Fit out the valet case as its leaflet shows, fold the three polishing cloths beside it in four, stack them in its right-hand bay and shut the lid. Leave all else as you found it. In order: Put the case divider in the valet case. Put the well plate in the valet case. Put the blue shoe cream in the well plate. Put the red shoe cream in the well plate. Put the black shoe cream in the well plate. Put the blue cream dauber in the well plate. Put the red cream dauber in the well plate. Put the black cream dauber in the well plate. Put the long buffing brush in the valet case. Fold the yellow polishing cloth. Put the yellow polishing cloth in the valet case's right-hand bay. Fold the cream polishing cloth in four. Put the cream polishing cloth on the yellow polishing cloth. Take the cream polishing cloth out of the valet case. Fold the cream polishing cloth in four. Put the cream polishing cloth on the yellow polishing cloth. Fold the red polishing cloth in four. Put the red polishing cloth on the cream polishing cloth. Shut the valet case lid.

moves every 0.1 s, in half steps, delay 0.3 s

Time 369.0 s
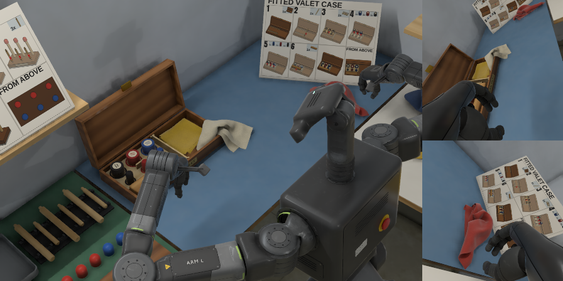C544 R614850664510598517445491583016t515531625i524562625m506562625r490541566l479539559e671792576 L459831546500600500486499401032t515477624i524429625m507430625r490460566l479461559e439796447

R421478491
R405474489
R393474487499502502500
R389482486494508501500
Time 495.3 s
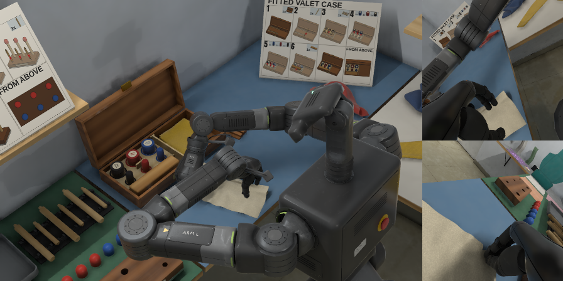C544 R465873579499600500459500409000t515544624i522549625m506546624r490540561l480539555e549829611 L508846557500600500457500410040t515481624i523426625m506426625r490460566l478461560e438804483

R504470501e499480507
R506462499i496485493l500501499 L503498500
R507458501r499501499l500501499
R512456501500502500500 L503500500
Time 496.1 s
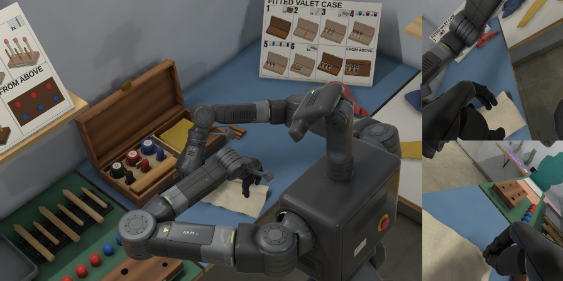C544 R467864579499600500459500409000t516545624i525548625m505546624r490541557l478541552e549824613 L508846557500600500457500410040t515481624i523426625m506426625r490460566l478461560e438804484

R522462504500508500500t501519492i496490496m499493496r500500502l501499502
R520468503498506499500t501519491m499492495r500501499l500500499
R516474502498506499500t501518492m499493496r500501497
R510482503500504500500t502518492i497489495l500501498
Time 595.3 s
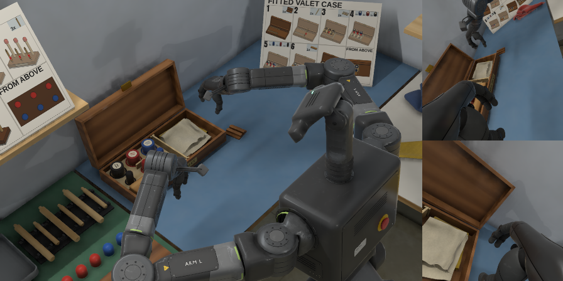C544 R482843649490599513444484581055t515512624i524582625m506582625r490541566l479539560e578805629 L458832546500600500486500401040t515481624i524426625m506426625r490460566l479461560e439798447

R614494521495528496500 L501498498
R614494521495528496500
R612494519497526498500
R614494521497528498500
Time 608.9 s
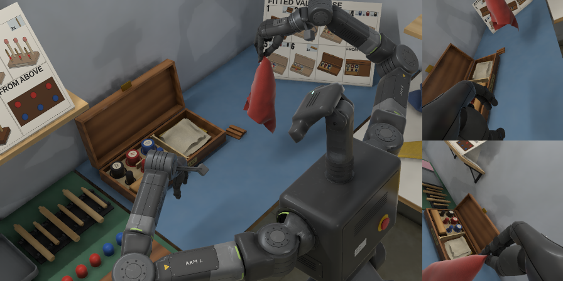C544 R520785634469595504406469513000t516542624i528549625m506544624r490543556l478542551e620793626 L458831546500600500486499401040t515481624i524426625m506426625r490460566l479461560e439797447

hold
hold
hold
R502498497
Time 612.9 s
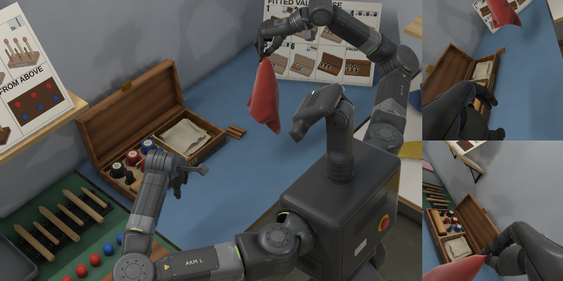C544 R520785634469595504406468513000t516542624i528549625m506544624r490543556l478542551e620793626 L458831546500600500486499401040t515481624i524426625m506426625r490460566l479461560e439797447

hold
hold
R499498494501494498500 L501498498503500500500
R498498493502488497500 L503498500504502498500
R493498489505482497500 L503498502504502498500
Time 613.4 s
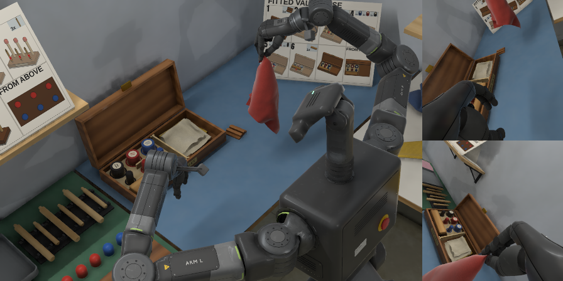C544 R520785634469595504406468513000t516542624i528549625m506544624r490543556l478542551e620793626 L458831546500600500486499401040t515481624i524426625m506426625r490460566l479461560e439797447

R491498488508478493500 L505496504507502498500
R490498484507470491500 L506496505510504497500
R486496482507464491500 L505496504510506497500
R485496480510462490500 L506496505510506497500
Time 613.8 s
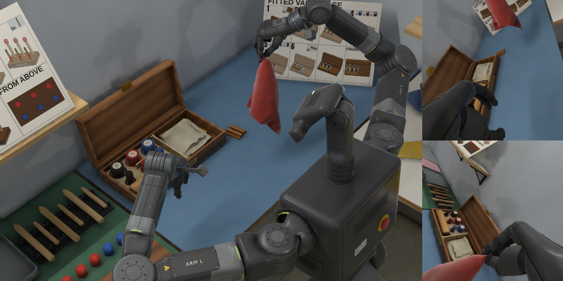C544 R520785633470595504405470505000t516542624i528549625m506544624r490543556l478542551e619793627 L458831546501600501485502401040t515481624i524426625m506426625r490460566l479461560e439797447

R485496480510464490500 L506496505512506497500
R488496480510464490500 L508496506512506497500
R488498480510462490500 L506496505512504497500
R488498480510462490500 L506498505511504496500
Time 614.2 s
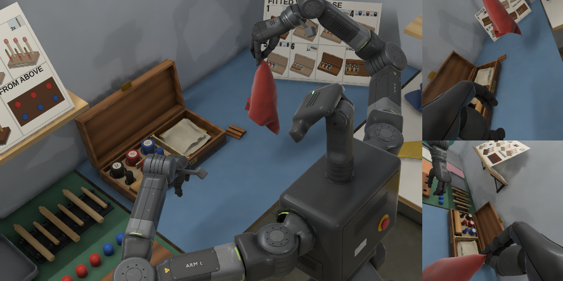C544 R517785630476597503405477481000t516543624i528549625m506544624r490543556l478542551e611792629 L459831548502600508482508402040t515481624i524426625m506426625r490460566l479461560e439799445

R486498479510462490500e453480501 L506498505510506497500
R485496480510464490500 L507496508510506497500
R486496482509464489500 L507496508512506497500
R488500480509462489500 L508498506511506496500
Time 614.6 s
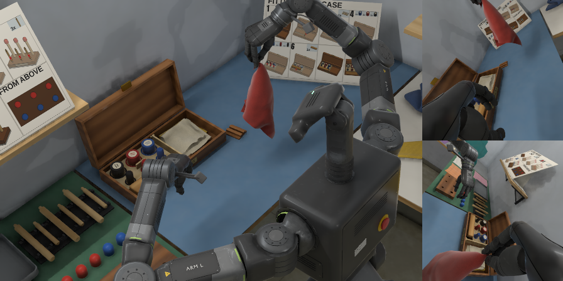C544 R514785627481598505412486454000t516543624i528549625m506544624r490543556l478542551e601790630 L461830550505599516479517404040t515481624i524426625m506426625r490460566l479461560e440801443

R486498479510462490500 L508496506511504496500
R488498480510464490500 L508496506512504497500
R488498480510464490500 L506496505511506499500
R488498480510462490500 L506498505510506497500
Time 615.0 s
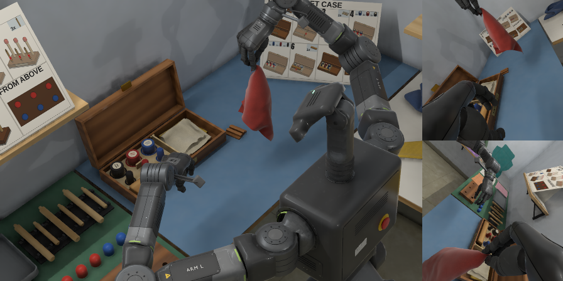C544 R511785623487599507427496432000t516543624i528549625m506544624r490543556l478542551e591786630 L462830552508597523475525406040t515481624i524426625m506426625r490460566l479461560e440802443

R488496480510462490500e456470488 L507496508511506496500
R488498480510462490500e465460483 L507498508511506496500
R488498480510464490500e469456481 L508496506511504499500e501508498
R488496480510464490500e469454478 L508496506511504499500
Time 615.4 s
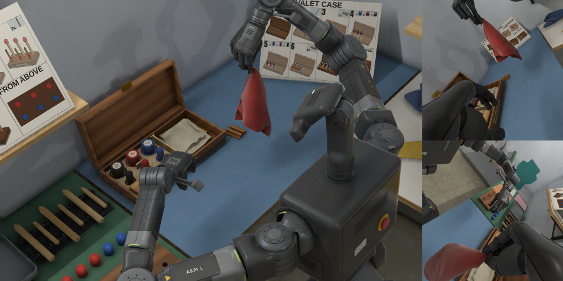C544 R509785619491599512448506415000t516543624i528549625m506544624r490543556l478542551e580783628 L463830554511595531472532410040t515481624i524426625m506426625r490460566l479461560e441804442

R489496479510462490500e469452475 L508496506512506497500
R488500480510462490500e467458474 L508500506511506496500
R488498480510464490500e468458472 L507496508510504497500
R490498484507470491500e473464473 L507496508510504497500
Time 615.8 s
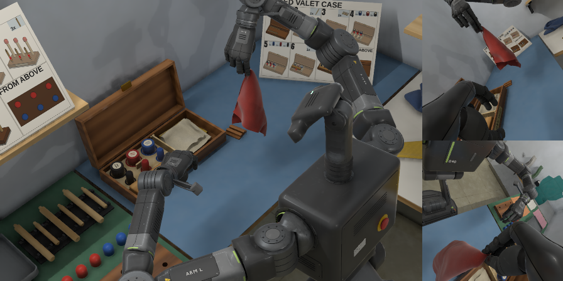C544 R505784615495598517474515405000t516543624i528549625m506544624r490543556l478542551e574775624 L464829556514592538469540414040t515481624i524426625m506426625r490460566l479461560e441806441

R493498487506474492500e475474477 L506496505507504498500
R496498489507480495500e484480482 L505498504506504499500
R499498494505484497500e491482485 L506498502
R502498497 L504498501503502500500
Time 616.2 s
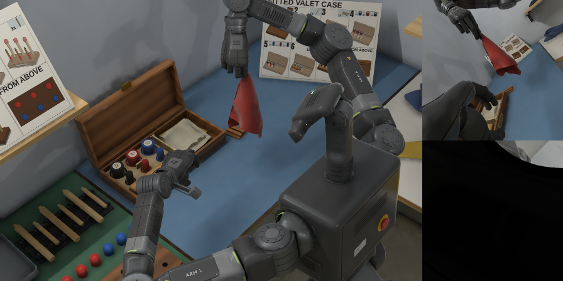C544 R503785612497597523500523403000t516543624i528549625m506544624r490543556l478542551e568766618 L466829558518588544467547418040t515481624i524426625m506426625r490460566l479461560e441808441

hold
R503498500
hold
L503498500
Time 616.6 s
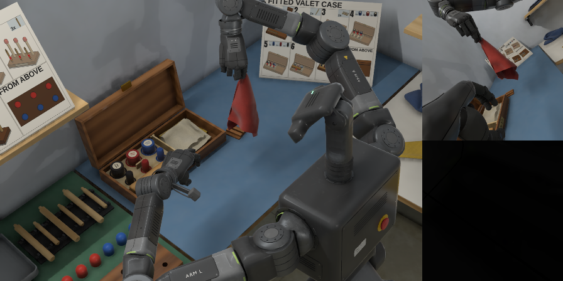C544 R502785610497597525512526404000t516543624i528549625m506544624r490543556l478542551e565763616 L466829558519587546466550420040t515481624i524426625m506426625r490460566l479461560e441809441

hold
hold
hold
hold
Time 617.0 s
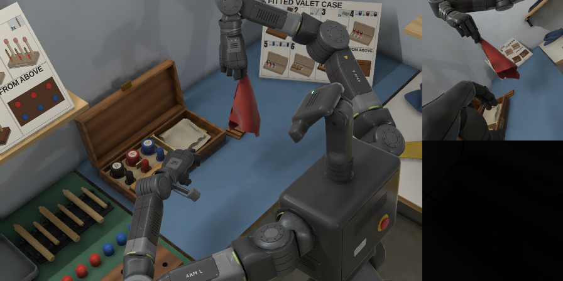C544 R502785610497597525512526404000t516543624i528549625m506544624r490543556l478542551e565763616 L466829558519587546466550420040t515481624i524426625m506426625r490460566l479461560e441809441

hold
hold
hold
hold
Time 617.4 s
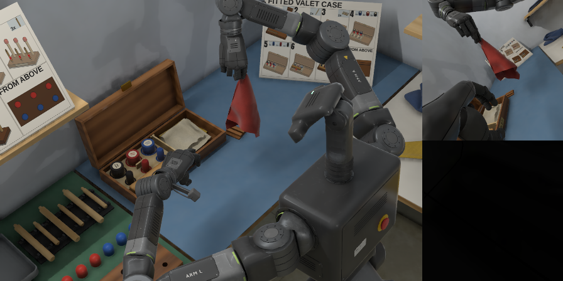C544 R502785610497597525512526404000t516543624i528549625m506544624r490543556l478542551e565763616 L466829558519587546466550420040t515481624i524426625m506426625r490460566l479461560e441809441

hold
R503500500
hold
hold
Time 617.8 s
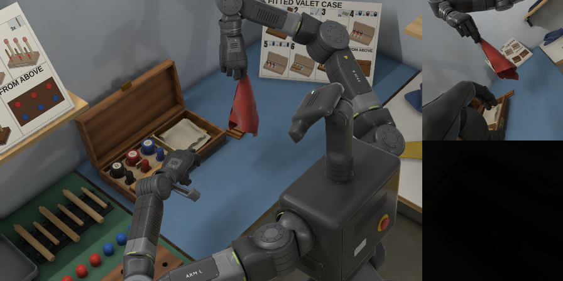C544 R502785610497597525512526404000t516543624i528549625m506544624r490543556l478542551e565763616 L466829558519587546466550420040t515481624i524426625m506426625r490460566l479461560e441809441

hold
hold
hold
hold
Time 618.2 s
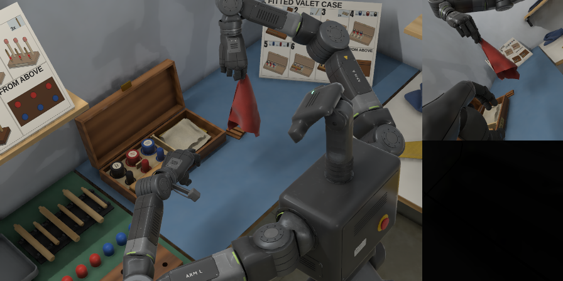C544 R502785610497597525512526404000t516543624i528549625m506544624r490543556l478542551e565763616 L466829558519587546466550420040t515481624i524426625m506426625r490460566l479461560e441809441

hold
hold
hold
hold
